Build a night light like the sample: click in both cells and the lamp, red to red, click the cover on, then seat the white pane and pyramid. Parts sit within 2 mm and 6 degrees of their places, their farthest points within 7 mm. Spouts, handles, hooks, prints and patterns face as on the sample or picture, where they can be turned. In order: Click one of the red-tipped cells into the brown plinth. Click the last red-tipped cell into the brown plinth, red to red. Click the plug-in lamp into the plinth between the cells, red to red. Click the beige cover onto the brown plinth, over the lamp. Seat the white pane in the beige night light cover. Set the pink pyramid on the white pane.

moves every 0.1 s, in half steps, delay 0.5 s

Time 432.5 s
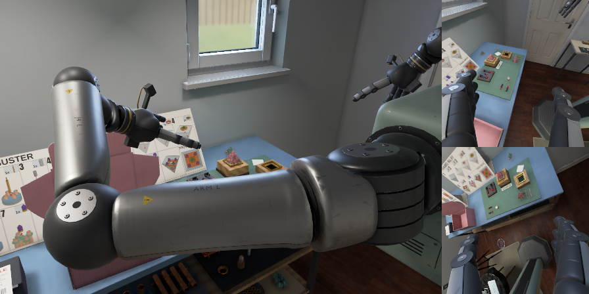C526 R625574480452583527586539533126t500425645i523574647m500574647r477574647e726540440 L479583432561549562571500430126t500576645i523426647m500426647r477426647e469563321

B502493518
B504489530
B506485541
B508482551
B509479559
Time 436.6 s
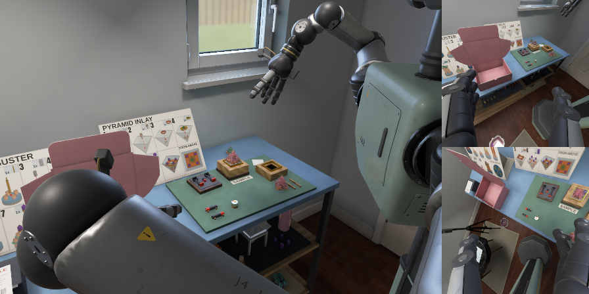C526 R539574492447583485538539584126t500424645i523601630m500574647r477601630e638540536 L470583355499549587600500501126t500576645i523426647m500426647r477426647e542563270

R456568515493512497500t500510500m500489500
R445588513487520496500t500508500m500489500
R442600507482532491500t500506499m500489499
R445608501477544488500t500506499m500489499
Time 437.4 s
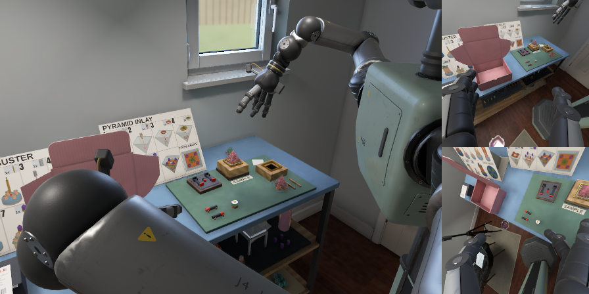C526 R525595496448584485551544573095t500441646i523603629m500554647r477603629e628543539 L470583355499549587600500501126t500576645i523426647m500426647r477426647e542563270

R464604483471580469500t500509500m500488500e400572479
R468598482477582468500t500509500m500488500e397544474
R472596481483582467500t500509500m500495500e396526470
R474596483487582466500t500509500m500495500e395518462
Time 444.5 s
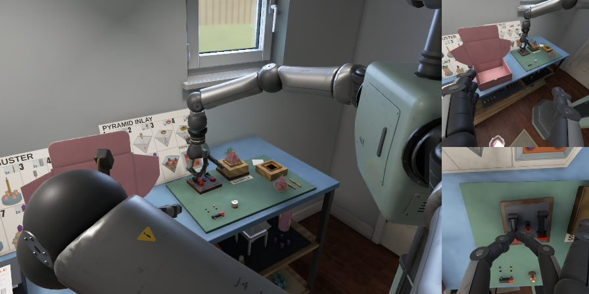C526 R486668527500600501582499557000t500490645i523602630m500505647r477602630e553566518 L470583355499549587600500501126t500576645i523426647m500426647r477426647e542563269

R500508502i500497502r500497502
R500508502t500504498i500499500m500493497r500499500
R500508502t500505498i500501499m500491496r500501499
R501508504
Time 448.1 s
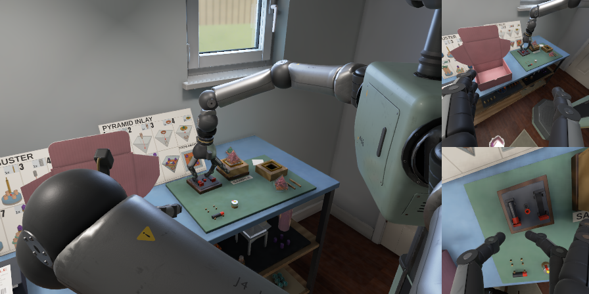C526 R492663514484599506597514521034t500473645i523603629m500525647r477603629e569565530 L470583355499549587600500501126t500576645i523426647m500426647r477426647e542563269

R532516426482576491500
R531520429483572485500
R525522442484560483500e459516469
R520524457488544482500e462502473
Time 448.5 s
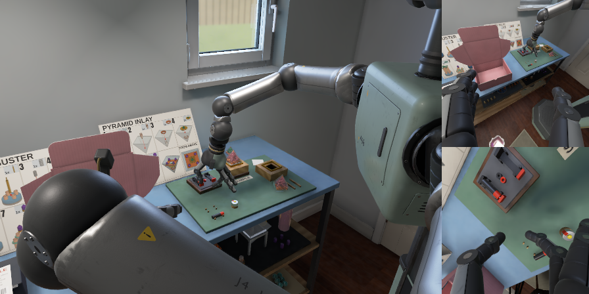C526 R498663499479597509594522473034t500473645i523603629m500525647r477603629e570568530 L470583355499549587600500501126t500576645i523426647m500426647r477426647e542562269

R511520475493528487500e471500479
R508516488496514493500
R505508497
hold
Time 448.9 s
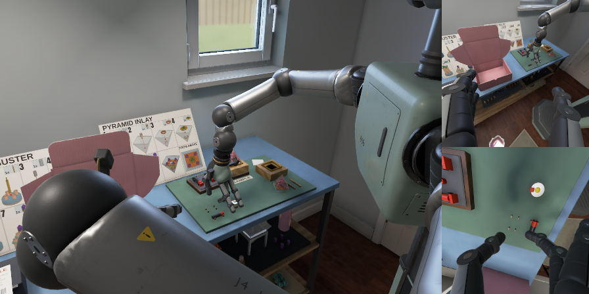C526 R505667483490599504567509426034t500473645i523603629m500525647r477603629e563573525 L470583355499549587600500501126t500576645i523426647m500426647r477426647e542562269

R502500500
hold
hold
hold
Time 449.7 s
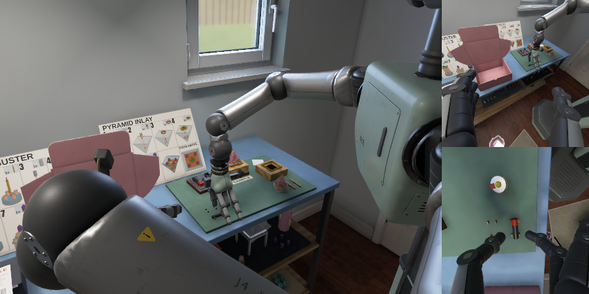C526 R507672478499600500553501415034t500473645i523603629m500525647r477603629e559573522 L470583355499549587600500501126t500576645i523426647m500426647r477426647e542562269

R500526500498500500500t500505500m500495500
R502520500t500505500m500495500
R502512500t500505500m500495500
R502506500t500505500m500495500
R502502500t500505500m500495500
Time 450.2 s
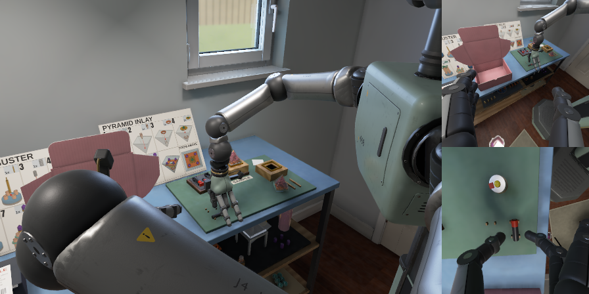C526 R507676478499600500553501415027t500476645i523603629m500521647r477603629e559575521 L470583355499549587600500501126t500576645i523426647m500426647r477426647e542562269

Rt500505500m500495500
Rt500505500m500494500
Rt500505500m500494500
Rt500500499m500493500
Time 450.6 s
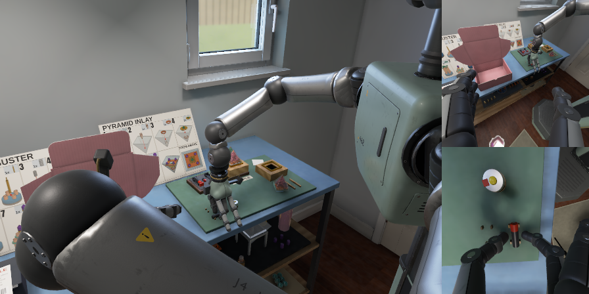C526 R506679478499600499553500415019t500480645i523603629m500517647r477603629e559577520 L470583355499549587600500501126t500576645i523426647m500426647r477426647e542562269

Rt500500499m500492499
Rm500492499
R501502504502502500500m500491499
hold
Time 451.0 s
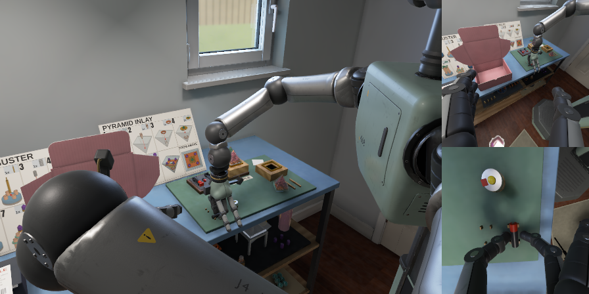C526 R507679478499600499553500415014t500484645i523603629m500515648r477603629e559577520 L470583354499549587600500501126t500576645i523426647m500426647r477426647e542562269

Rm500496498
Rt500504499i500499501m500492496r500499501
Rt500506498i500495504m500489495r500495504
Ri500493506m500490496r500493506
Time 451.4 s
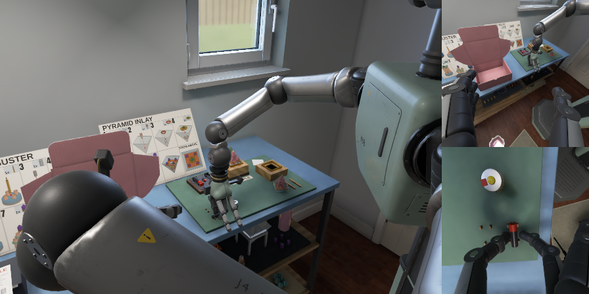C526 R507679478500600499552500415011t500483645i523603629m500512648r477603629e559577520 L470583354499549587600500501126t500576645i523426647m500426647r477426647e542562269

Ri500493506r500493506
Ri500494505r500494505
Ri500494504r500494504
Ri500496503r500496503
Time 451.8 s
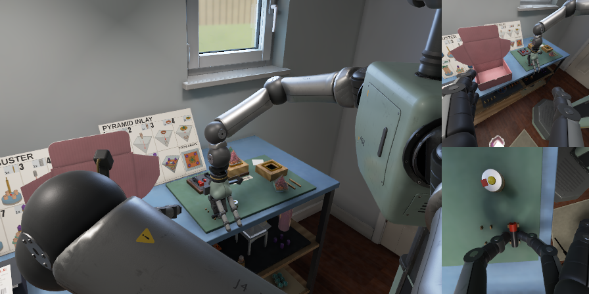C526 R507679478500600500552500415008t500484645i523601630m500510647r477601630e558577520 L470583355499549587600500501126t500576645i523426647m500426647r477426647e542562269

hold
Ri500497502r500497502
R500498502i500499501r500499501
R500488502
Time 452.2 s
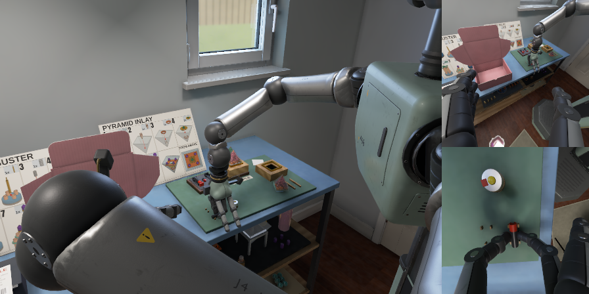C526 R507679478500600500552500415008t500484644i523593637m500510647r477593637e558577520 L470583355499549587600500501126t500576645i523426647m500426647r477426647e542562269

R501476504500502502500
R500464518504512509500
R499458537505526517500
R498460560505546526500
R494464581504562530500t500504499i500501499m500492497r500501499
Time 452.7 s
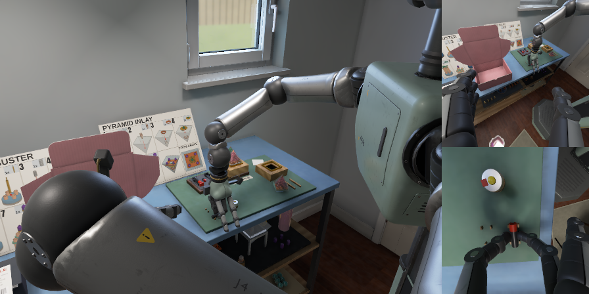C526 R506678478500600500552500415008t500484644i523591639m500510647r477591639e558577520 L470583355499549587600500501126t500576645i523426647m500426647r477426647e542562269

R489472600499576527500
R486476613492584522500
R483482620484586513500t500505498i500499501r500499501e543486522
R480488616480586504500i500497502r500497502e518486511
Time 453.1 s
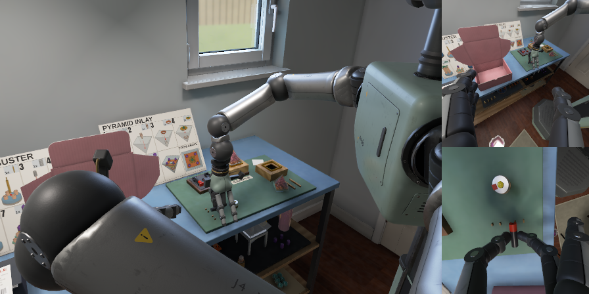C526 R505671483491600503539507408008t500484645i523591639m500510647r477591639e566573527 L470583355499549587600500501126t500576645i523426647m500426647r477426647e542562269

R481494608478582492500
R483500597478572484500i500500499r500500499
R487510578482558481500i500500499r500500499
R491514555488544482500i500499501r500499501
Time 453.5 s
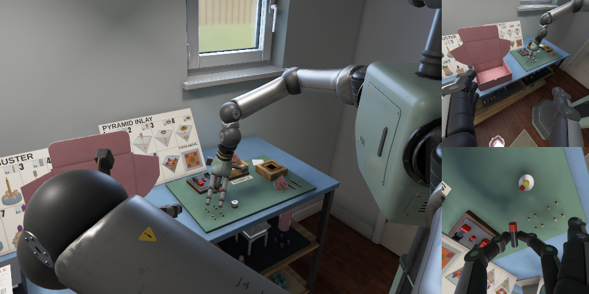C526 R502665509478597510472504404008t500484645i523592638m500510647r477592638e579570534 L470583355499549587600500501126t500576645i523426647m500426647r477426647e542563269

R496514533493526485500i500495503r500495503
R501512514496512493500
R503508505i500499500r500499500
Ri500499500r500499500
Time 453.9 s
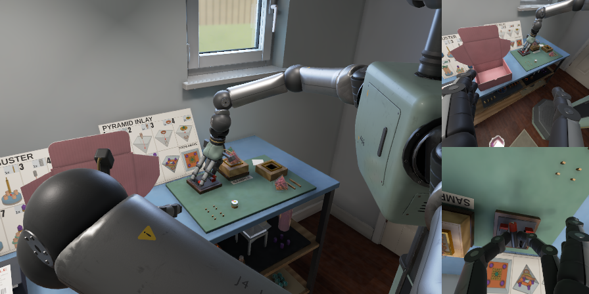C526 R498666531491600503426496432008t500484645i523589639m500510647r477589639e574570531 L470583355499549587600500501126t500576645i523426647m500426647r477426647e542562269

R502500502502500500500
hold
hold
hold
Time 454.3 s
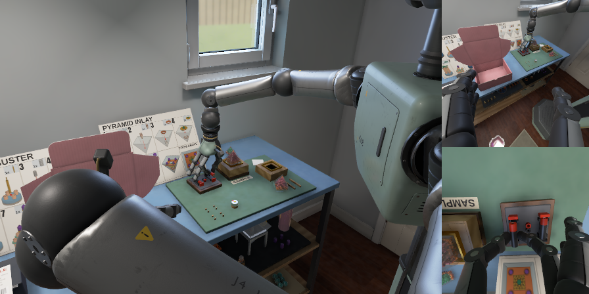C526 R497669535498600500418499443008t500484645i523585642m500510647r477585642e567572527 L470583355499549587600500501126t500576645i523426647m500426647r477426647e542562269

hold
hold
hold
hold
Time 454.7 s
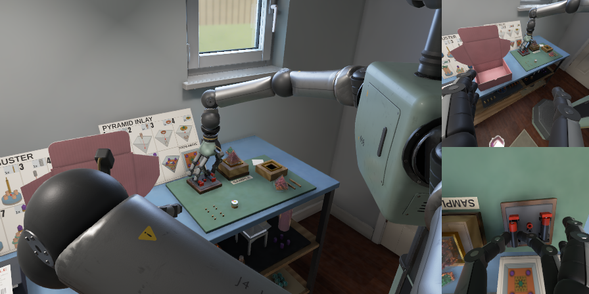C526 R497669536499600500418499443008t500484645i523584642m500510647r477584642e567572527 L470583355499549587600500501126t500576645i523426647m500426647r477426647e542562269

R502506498498500500500t500506498i500499501m500491497r500499501
R500512498i500497502m500490496r500497502
R500514498t500507498i500495502r500495502
R502514498i500496502r500496502
Ri500496502r500496502
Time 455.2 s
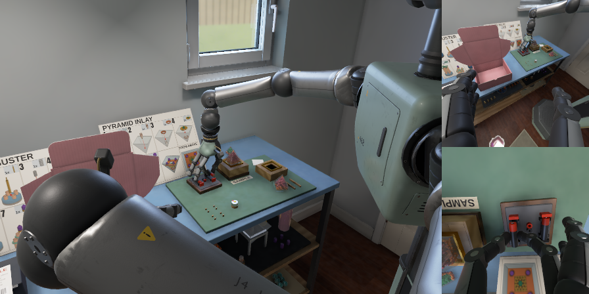C526 R497669535499600500418499443008t500484645i523584642m500510647r477584642e567572527 L470583355499549587600500501126t500576645i523426647m500426647r477426647e542562269

R504504499
hold
hold
R504506499t500509496i500501499m500487494r500501499
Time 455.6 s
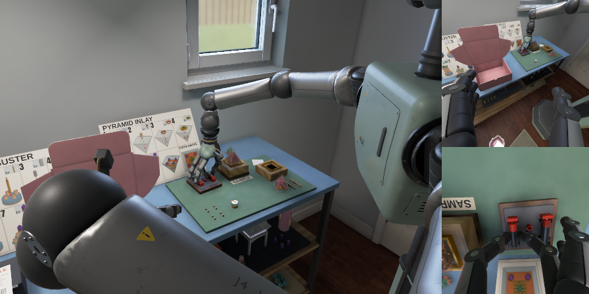C526 R497672535499600500418499443007t500484645i523580644m500509647r477580644e566574526 L470583355499549587600500501126t500576645i523426647m500426647r477426647e542562269

R504508499t500517492i500504498m500476487r500504498
R504510499t500524487i500503498m500465478r500503498
R504514499i500501500r500501500
R504518499i500498501r500498501
R502524498
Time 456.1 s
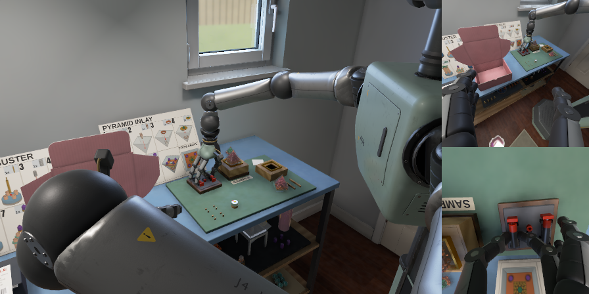C526 R497672535498600500418499443007t500484645i523578645m500509647r477578645e566574526 L470583355499549587600500501126t500576645i523426647m500426647r477426647e542562269

R502528498
R504526499
R504526499t500522489i500499501m500464477r500499501
hold
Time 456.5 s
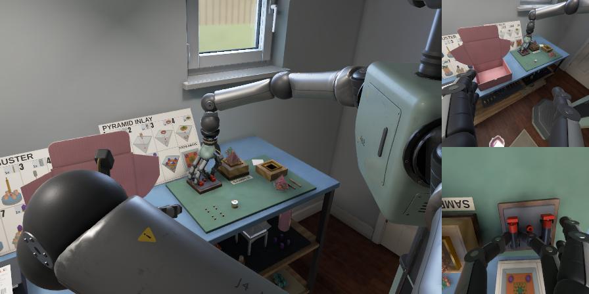C526 R497673535498600500418499443006t500486644i523581644m500509646r477581644e565574526 L470583355499549587600500501126t500576645i523426647m500426647r477426647e542562269

hold
R504514499t500517493i500499500m500472485r500499500
R504504499t500506498i500500499m500490496r500500499
R504498499t500499500m500500501
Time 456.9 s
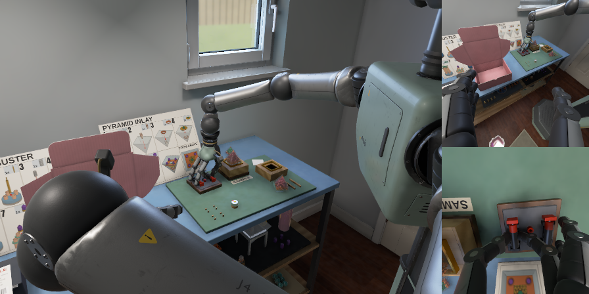C526 R497674535498600500418498443006t500486643i523579645m500509646r477579645e565575525 L470583354499548588600500501126t500576645i523426647m500426647r477426647e542562269

R504496499i500501500m500501500r500501500
R504494499i500501500r500501500
R504490499t500500499m500501499
R504482499t500498499m500502499
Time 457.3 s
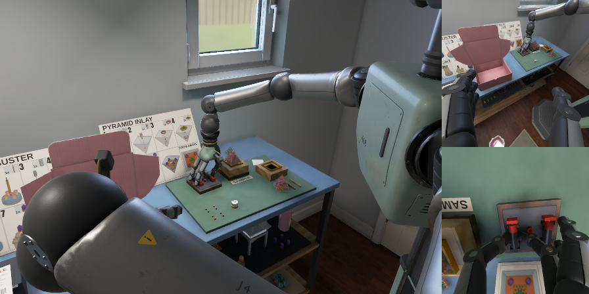C526 R497674535499600500418499443006t500484643i523578645m500509646r477578645e565575525 L470583354499549587600500501126t500576645i523426647m500426647r477426647e542563270

R505474497t500492501i500508496m500508500r500508496
R515464481t500488501i500514492m500514500r500514492
R525458462500502500500t500485502i500515491m500516501r500515491
R541464439503506504500i500513491m500512500r500513491e540480527
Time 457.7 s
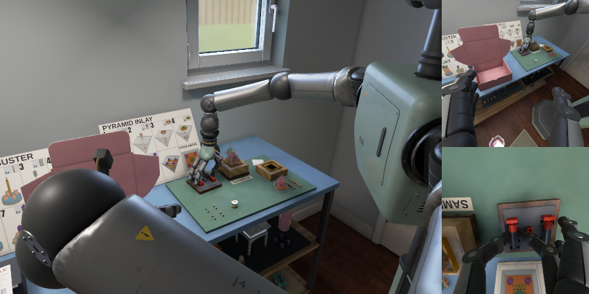C526 R497673535499600500418499443010t500483643i523579645m500511647r477579645e566574526 L470583355499549587600500501126t500576645i523426647m500426647r477426647e542563269

R552478422504512507500i500511491r500511491e548488527
R560490411504524511500t500497500i500508493r500508493
R561496406505538515500t500500501i500506495m500502500r500506495
R556502411504554518500t500502500
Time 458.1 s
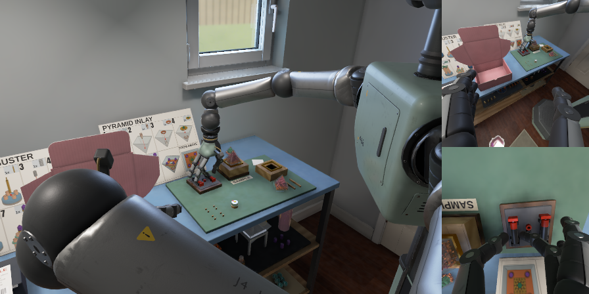C526 R499667532499600500418499443026t500476644i523588640m500519646r477588640e570571529 L470583355499549587600500501126t500576645i523426647m500426647r477426647e542562269

R548506423500566518500
R540510435493578518500
R531512451488586513500
R523512463484588503500
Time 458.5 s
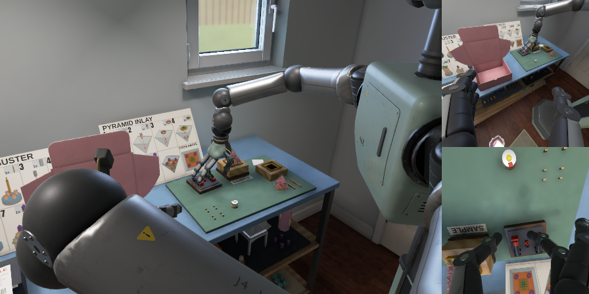C526 R511663513491599505409494459044t500467645i523601630m500529646r477601630e582570535 L470583355499549587600500501126t500576645i523426647m500426647r477426647e542562269

R517512472481586496500e478510490
R513512483481578487500
R508512488482564483500
R505510493487544486500
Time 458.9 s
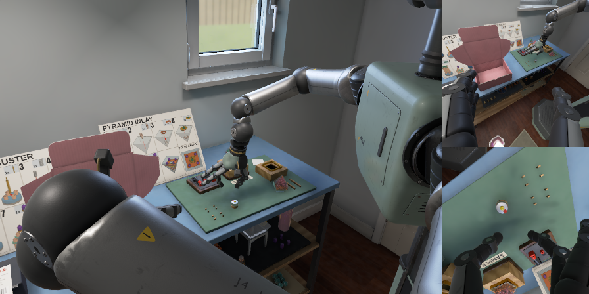C526 R519665500483598509402482505043t500469645i523603629m500529646r477603629e586573536 L470583355499549587600500501126t500576645i523426647m500426647r477426647e542562269

R504506497494524489500
R504502499497510495500
R502500500498504498500
hold
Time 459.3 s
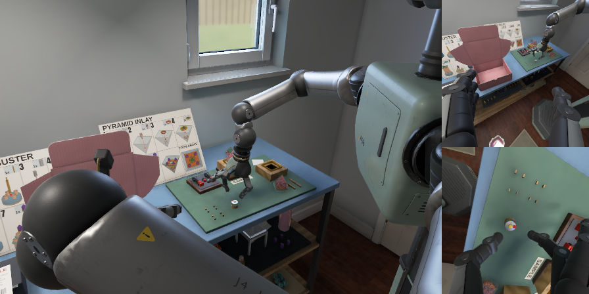C526 R522668495493600504422492563042t500469645i523603629m500529646r477603629e582575534 L470583355499549587600500501126t500576645i523426647m500426647r477426647e542563269

hold
hold
R502512502502498500500t500503500m500497500
R502526502502496502500t500505500m500495500
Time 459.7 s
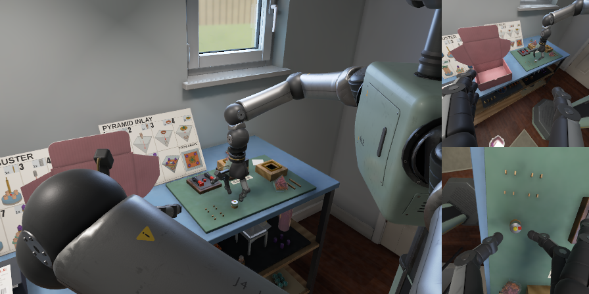C526 R522669494500600499434500575042t500469645i523603629m500529646r477603629e580576533 L470583355499549587600500501126t500576645i523426647m500426647r477426647e542563269

R502532502
R503530504500498500500t500505500m500496500
R502524502t500505500m500496500
R504516501t500505500m500496500
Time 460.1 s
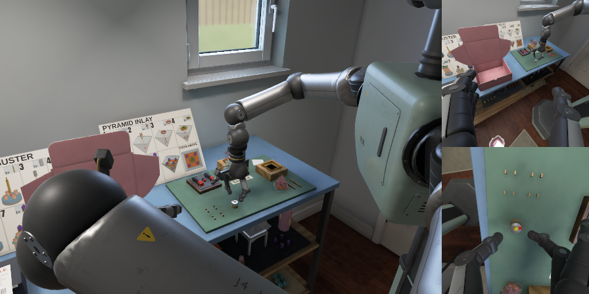C526 R522671494500600500433500574041t500470645i523603629m500528646r477603629e580576533 L470583355499549587600500501126t500576645i523426647m500426647r477426647e542563269

R502506500t500505500m500496500
R502502500t500505500m500496500
Rt500505500m500496500
R502498500t500505500m500496500
